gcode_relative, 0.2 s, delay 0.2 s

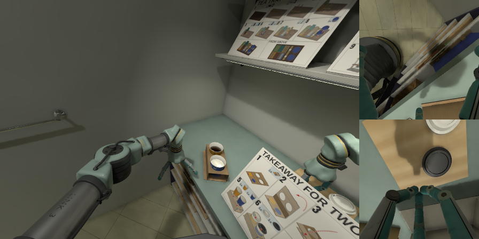R 369 -608 95, 0 0 -100, -85 53 0, 5, tips 0 -10 147, 9 5 147, -9 5 147. L 578 -60 33, 1 0 -100, 100 3 1, 142, tips 0 109 127, 93 -54 131, -95 -55 129. Base. Camera 114 -16 655, 83 -11 -54, -13 -99 0

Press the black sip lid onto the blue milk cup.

T1 G91 G1 X-9.1 Y-8.4 Z-2.8 A0.0 B0.0 C-2.1 S78.1
T1 M100 (thumb) 0.0 -14.4 -0.3
T1 M100 (index) 12.5 7.4 -0.5
T1 M100 (middle) -12.5 7.4 -0.5
